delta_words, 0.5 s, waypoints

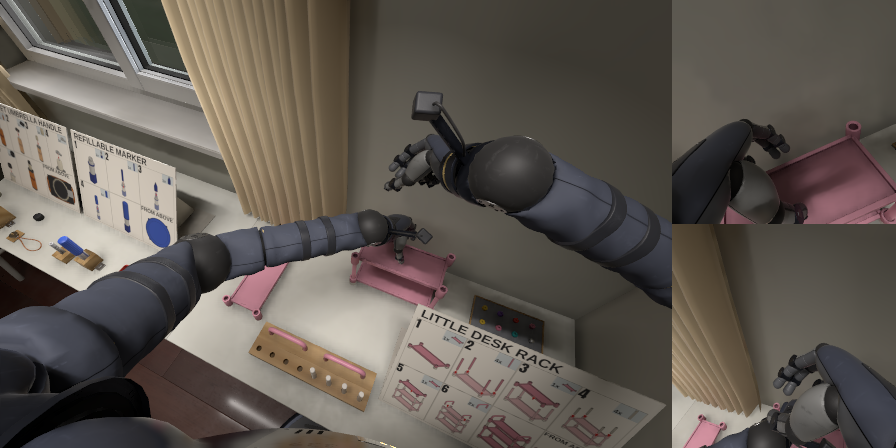R 99 359 364, -53 81 25, 42 0 91, 24, tips 15 27 124, 24 66 126, 7 66 125, -10 40 66, -22 39 60. L 179 664 416, 30 95 -12, -41 1 -91, 62, tips 15 -9 125, 24 -85 126, 6 -86 125, -10 -40 66, -21 -39 59. Base. Camera 846, 0 80 60, 100 0 0

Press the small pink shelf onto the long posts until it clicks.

R right 0 open 1t500500500r500500499l500501500 L right 7 away 15 tipaway 2 tipright 1 close 8t500494500i500503500m500503500r500500501l500500501 B500500500
